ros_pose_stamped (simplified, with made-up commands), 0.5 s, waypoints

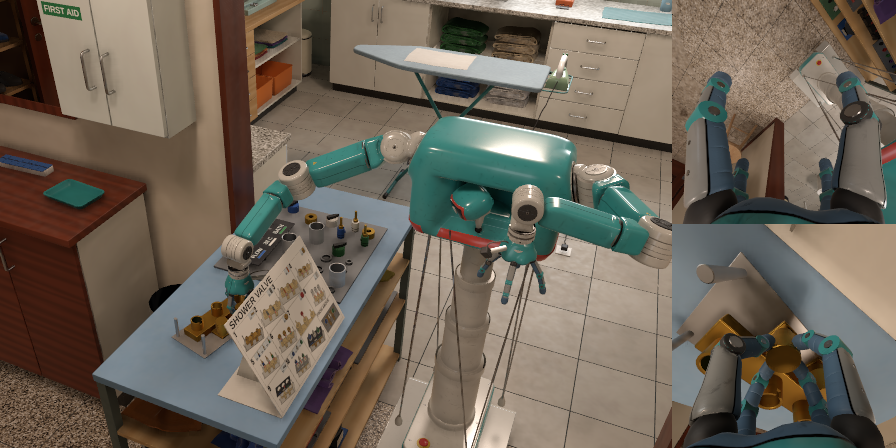R 426 -601 57, 1 0 -100, 99 -16 1, 29, tips 0 -21 122, 21 0 123, 0 21 123, -22 0 123. L 397 140 391, 0 0 -100, 0 -100 0, 126, tips 0 73 123, 73 0 123, 0 -73 123, -73 0 123. Base. Camera 1682 233 1348, -77 -33 -55, -41 91 2
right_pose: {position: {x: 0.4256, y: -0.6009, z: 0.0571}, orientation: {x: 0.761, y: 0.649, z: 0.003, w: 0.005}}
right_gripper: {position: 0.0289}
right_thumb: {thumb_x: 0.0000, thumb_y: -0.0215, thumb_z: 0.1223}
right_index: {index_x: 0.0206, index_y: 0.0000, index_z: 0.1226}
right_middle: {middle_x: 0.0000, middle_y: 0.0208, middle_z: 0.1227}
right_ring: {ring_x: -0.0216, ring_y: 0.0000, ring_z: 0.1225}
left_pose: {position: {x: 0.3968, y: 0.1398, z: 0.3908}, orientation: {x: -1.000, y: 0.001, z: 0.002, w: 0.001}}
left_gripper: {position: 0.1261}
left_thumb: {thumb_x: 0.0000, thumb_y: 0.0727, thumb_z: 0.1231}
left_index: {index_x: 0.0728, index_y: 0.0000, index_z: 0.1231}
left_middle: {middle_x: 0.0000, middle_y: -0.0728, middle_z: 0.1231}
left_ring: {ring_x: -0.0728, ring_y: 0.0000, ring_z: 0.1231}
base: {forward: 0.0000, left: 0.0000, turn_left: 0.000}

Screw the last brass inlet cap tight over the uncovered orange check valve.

right_pose: {position: {x: 0.4240, y: -0.6011, z: 0.0585}, orientation: {x: 0.989, y: 0.151, z: 0.004, w: 0.001}}
right_gripper: {position: 0.0142}
right_thumb: {thumb_x: 0.0000, thumb_y: -0.0055, thumb_z: 0.1144}
right_index: {index_x: -0.0035, index_y: 0.0000, index_z: 0.1095}
right_middle: {middle_x: 0.0000, middle_y: -0.0042, middle_z: 0.1087}
right_ring: {ring_x: 0.0032, ring_y: 0.0000, ring_z: 0.1095}
left_pose: {position: {x: 0.3965, y: 0.1400, z: 0.3908}, orientation: {x: -1.000, y: 0.001, z: 0.001, w: 0.001}}
base: {forward: 0.0001, left: 0.0000, turn_left: 0.000}
